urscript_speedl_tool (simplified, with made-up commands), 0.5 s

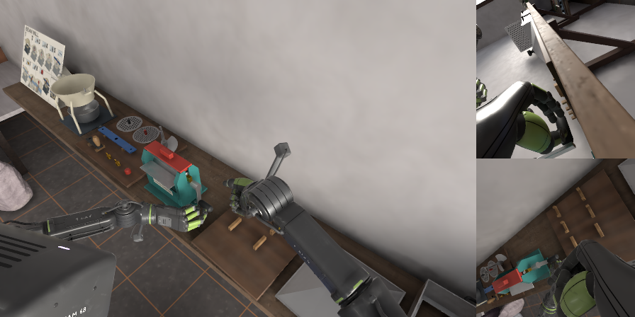R -48 574 519, -77 27 58, 50 82 28, 0, tips 21 44 80, 17 48 125, 6 43 74, -10 40 67, -22 39 60. L -149 800 614, 71 25 66, -69 3 73, 14, tips 15 -32 124, 24 -62 125, 6 -60 125, -10 -40 66, -21 -39 60. Camera 837, -2 68 73, 100 3 0

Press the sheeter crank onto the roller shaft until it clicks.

right: speedl(in_tool([0.000, 0.000, 0.000, 0.00, 0.00, 0.00]), a=5)
right: rq_move(255)
right: set_thumb([0.000, 0.000, 0.000])
right: set_index([0.000, 0.000, 0.000])
right: set_middle([0.000, 0.000, 0.000])
right: set_ring([0.000, 0.000, 0.000])
right: set_little([0.000, 0.000, 0.000])
left: speedl(in_tool([-0.004, 0.001, 0.018, 0.00, 0.00, 0.00]), a=5)
left: rq_move(225)
left: set_thumb([-0.002, 0.011, 0.005])
left: set_index([0.000, -0.004, 0.002])
left: set_middle([0.000, -0.009, 0.003])
left: set_ring([0.000, 0.000, 0.001])
left: set_little([0.000, 0.000, 0.001])
